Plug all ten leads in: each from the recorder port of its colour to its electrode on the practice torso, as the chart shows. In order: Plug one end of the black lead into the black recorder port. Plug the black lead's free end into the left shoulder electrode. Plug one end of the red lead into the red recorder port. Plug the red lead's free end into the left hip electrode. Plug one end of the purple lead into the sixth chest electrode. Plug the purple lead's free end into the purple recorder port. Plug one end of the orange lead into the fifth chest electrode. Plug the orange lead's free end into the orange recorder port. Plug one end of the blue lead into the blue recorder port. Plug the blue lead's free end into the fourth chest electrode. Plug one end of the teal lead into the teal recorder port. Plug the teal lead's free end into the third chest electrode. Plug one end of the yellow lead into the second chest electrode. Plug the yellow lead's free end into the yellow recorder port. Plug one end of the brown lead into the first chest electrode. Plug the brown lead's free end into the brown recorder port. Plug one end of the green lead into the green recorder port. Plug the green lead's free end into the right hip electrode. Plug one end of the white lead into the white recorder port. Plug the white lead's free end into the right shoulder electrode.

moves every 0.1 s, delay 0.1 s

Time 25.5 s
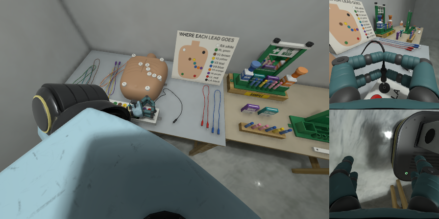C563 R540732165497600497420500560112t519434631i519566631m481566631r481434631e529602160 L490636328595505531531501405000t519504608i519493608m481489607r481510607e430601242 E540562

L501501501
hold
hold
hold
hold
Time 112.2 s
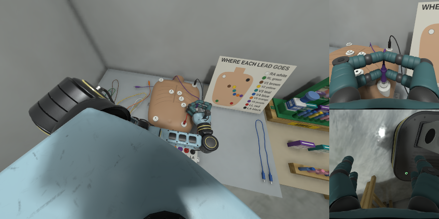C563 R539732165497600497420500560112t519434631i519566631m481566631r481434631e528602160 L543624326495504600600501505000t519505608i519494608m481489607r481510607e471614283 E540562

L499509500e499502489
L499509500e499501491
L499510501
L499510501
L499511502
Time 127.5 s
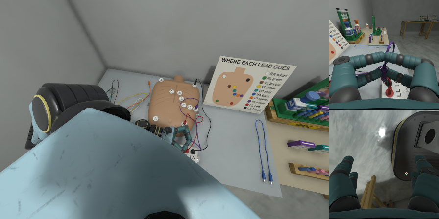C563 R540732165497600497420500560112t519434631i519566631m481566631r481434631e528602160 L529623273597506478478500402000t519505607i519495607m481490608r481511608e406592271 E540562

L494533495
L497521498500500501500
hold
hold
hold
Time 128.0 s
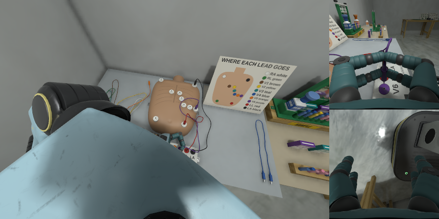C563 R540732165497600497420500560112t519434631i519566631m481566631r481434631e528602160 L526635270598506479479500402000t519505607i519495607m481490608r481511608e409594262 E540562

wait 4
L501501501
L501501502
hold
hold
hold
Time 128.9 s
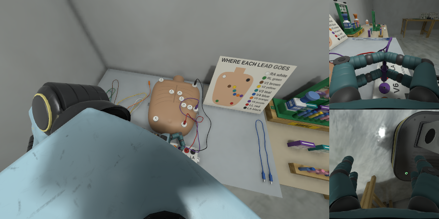C563 R540732165497600497420500560112t519434631i519566631m481566631r481434631e528602160 L526636270598507479479500402000t519505607i519495608m481490608r481511608e409594263 E540562

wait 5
L500503500
L500507499
L500510499
L500511499
L500510499
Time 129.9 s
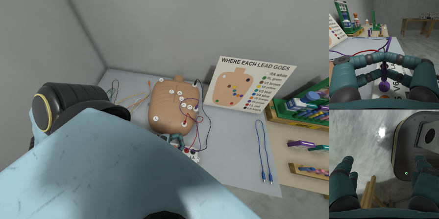C563 R540732165497600497420500560112t519434631i519566631m481566631r481434631e528602160 L526638270598506479479500402000t519505607i519495608m481490608r481511608e410594262 E540562

L500509500
L500507500
L500506500
L500504500
hold
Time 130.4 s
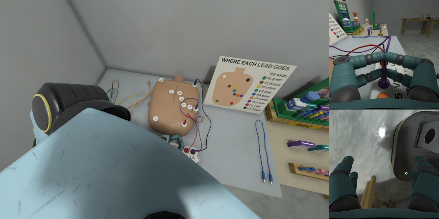C563 R540732165497600497420500560112t519434631i519566631m481566631r481434631e528602160 L525641270598506479479500402000t519505607i519495608m481490608r481511608e411596261 E540562

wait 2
L500503501
L500505501
L499507501
L499509501
L500509501
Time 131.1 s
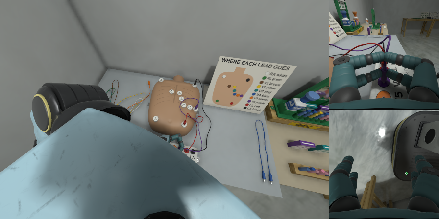C563 R540732165497600497420500560112t519434631i519566631m481566631r481434631e529602160 L525642270598507479479500402000t519505607i519495608m481490608r481511608e412596261 E540562

L500510501
L501510501
L501510501
L501508500
L501507500
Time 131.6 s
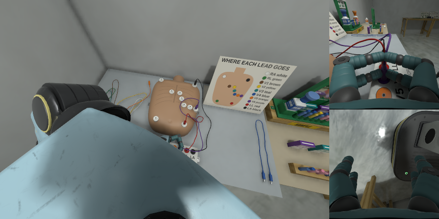C563 R540732165497600497420500560112t519434631i519566631m481566631r481434631e529602161 L525644270598507479479500402000t519505607i519495608m481490608r481510607e413597261 E540562

hold
Lt500493495i500512490m500511492r500489493
Lt500495497i500509493m500509495r500492496
Lt500497499i500507496m500506497r500495498
Lt500498499i500504497m500503499r500498499
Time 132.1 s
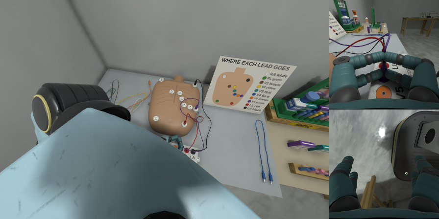C563 R540732166497600497420500560112t519434631i519566631m481566631r481434631e529602161 L525645270598507479479500402000t519506608i519494608m481490607r481509607e413597261 E540562

Lt500498499i500503498m500502500r500499500
hold
Lr500498500
hold
hold
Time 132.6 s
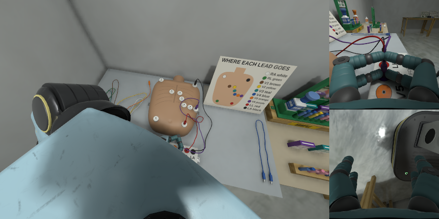C563 R540732165497600497420500560112t519434631i519566631m481566631r481434631e529602160 L525645270598507479479500402000t519506608i519494609m481490607r481510607e413597260 E540562

L503499500t500498499
L503496500t500502500i500499499m500499501r500501501
L503495500t500508500i500493500m500495501r500505502
L502496500t500511500i500489500m500492501r500508502
L498497501m500492501r500508502
L493498502i500493500m500495501
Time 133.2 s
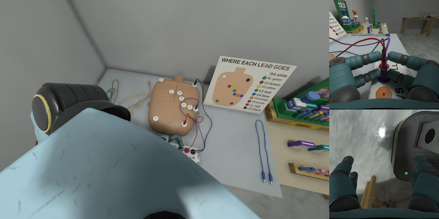C563 R540732165497600497420500560112t519434631i519566631m481566631r481434631e528602160 L525644270598507479479500402012t519515609i519487609m481485608r481515608e412597260 E540562

L486495504
L483488505r500501500e485486504
L483471509
L486454514500501499500
L486448525500504498500
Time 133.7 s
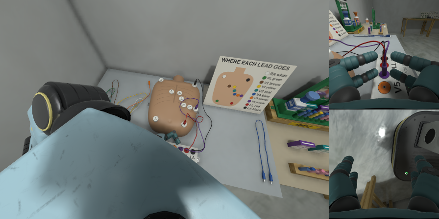C563 R540732165497600497420500560112t519434631i519566631m481566631r481434631e528602160 L519639272598507479479500402019t519518609i519482609m481482609r481518609e408592261 E540562

L484452536500507499500
L479467550501512502500e483476556
L474481562503517507500e488475570
L470491572506522512500t500498499i500503498m500503498r500497498e495471581
L468495578510525516500t500500501i500500501m500501500r500500501e504467585
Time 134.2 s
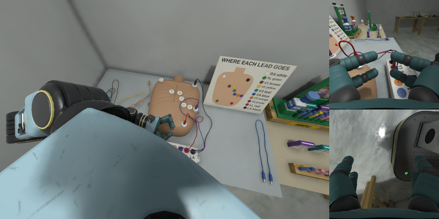C563 R540732165497600497420500560112t519434631i519566631m481566631r481434631e529602160 L511625288593511466466501406019t519517609i519482609m481482609r481518609e400582277 E540562

L467496580514528519500t500498499i500503498m500504498r500497498e511462584
L468496581518529520500t500496498i500506497m500506497r500494497e519459580
L470495578522528520500t500500501i500500501m500500501r500499501e524456572
L472495575525527520500e526456561
L474495570528524518500
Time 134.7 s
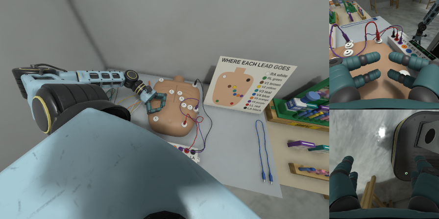C563 R540732165497600496420500560112t519434631i519566631m481566631r481434631e529602160 L498625316570541441434506425013t519515608i519486607m481486607r481514607e403568308 E540562

L475495566531521517500t500501500
L475495565535519516500r500501500
L475496565538518515500
L475497567541516514500
L476498568542515513500
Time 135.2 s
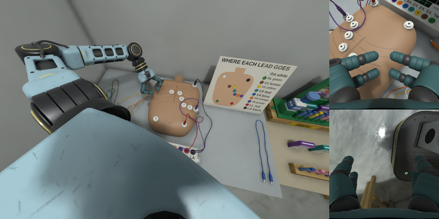C563 R540732165497600496420500560112t519434631i519566631m481566631r481434631e529602160 L488625341542576451414516452017t519517609i519483609m481484609r481516609e410559320 E540562

L475504571541513511500
L474511573538512509500
L474525572532511507500
L475538567526510505500
L479552557519508504500
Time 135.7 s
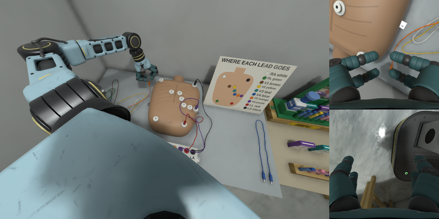C563 R540732165497600497420500560112t519434631i519566631m481566631r481434631e528602160 L478629369526596488405523478017t519517609i519483609m481484609r481516609e411559322 E540562

L483560545513505503500
L489561529509503503500
L494556516
L498544507
L500532502
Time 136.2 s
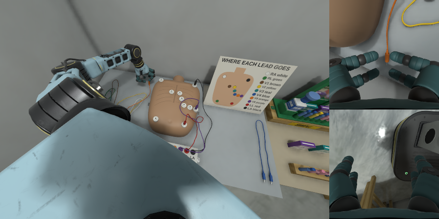C563 R540732165497600496420500560112t519434631i519566631m481566631r481434631e528602160 L472651383524597499404523487017t519517609i519483609m481484609r481516609e419576321 E540562

L500519500
hold
hold
hold
hold
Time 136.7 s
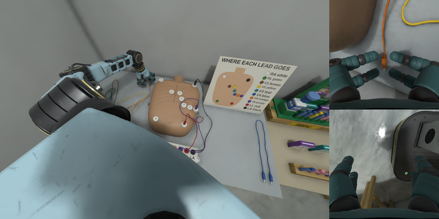C563 R540732165497600496420500560112t519434631i519566631m481566631r481434631e528602160 L472657384523597501403523487017t519517609i519483609m481484609r481516609e422580321 E540562

hold
hold
hold
L501499498
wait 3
L501503499
L502507499
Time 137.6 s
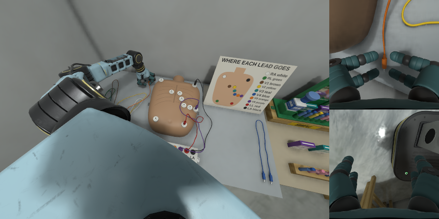C563 R540732165497600496420500560112t519434631i519566631m481566631r481434631e528602160 L472657383523597501403523487017t519517609i519483609m481484609r481516609e422580321 E540562

L503512499
L504516499501499500500
L504517499
L504516499
L504514499
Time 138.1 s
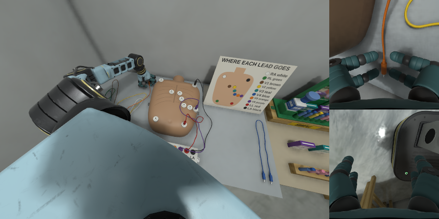C563 R540732165497600496420500560112t519434631i519566631m481566631r481434631e528602160 L473662383523597501404523487017t519517609i519483609m481484609r481516609e424583320 E540562

L503511500
L502508500
hold
L501503499
Lt500496501i500505500m500505500r500496501
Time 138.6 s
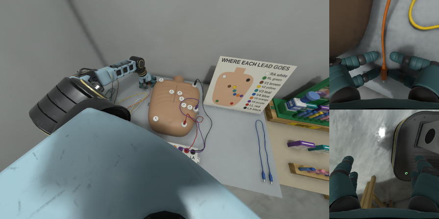C563 R540732165497600497420500560112t519434631i519566631m481566631r481434631e529602160 L474666384523597502404523486017t519516608i519483609m481484609r481516608e426585321 E540562

L501502499
Lt500496501i500505500m500505500
Lt500496501i500505500m500505500r500496501
Lt500496501i500505500m500499500r500501501
Lt500496501i500505500m500499500r500502501
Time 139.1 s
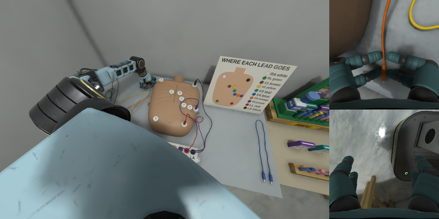C563 R540732165497600497420500560112t519434631i519566631m481566631r481434631e529602160 L474666384523597502404523486005t519510609i519489609m481488610r481511608e426585321 E540562

Lt500495500i500505500
Lt500495500i500505499
Lt500495499i500506499
Lt500499499i500502498m500502499r500500501
Lt500495496i500508494m500508495r500494497
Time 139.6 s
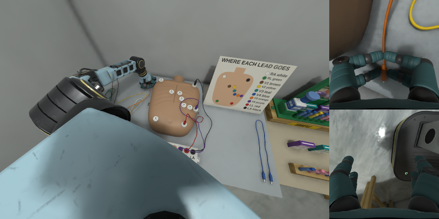C563 R540732165497600497420500560112t519434631i519566631m481566631r481434631e529602160 L474666384523597502404523486000t519506610i519493611m481486610r481512608e426585321 E540562

Lt500492492i500514488m500514490r500488492
Lt500489491i500517485m500516487r500485489
hold
hold
hold
